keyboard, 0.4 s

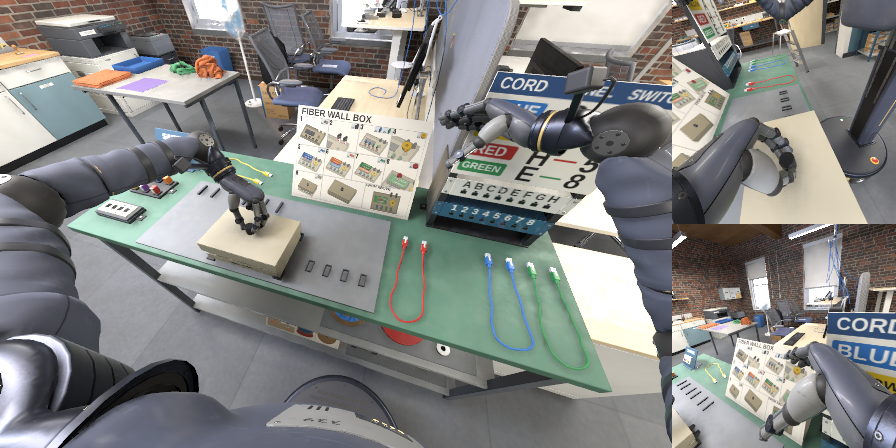R 225 229 422, -71 65 27, 9 -30 95, 96, tips 15 -12 123, 21 106 124, 4 106 125, -13 107 122, -28 104 102. L -233 461 389, -5 91 -42, -99 0 12, 18, tips 15 -30 124, 24 -63 125, 6 -63 125, -10 -42 56, -22 -42 51. Base. Camera 561, 0 76 65, 100 0 0

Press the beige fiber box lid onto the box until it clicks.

L> a3 f8 w1 i1 l1 x15
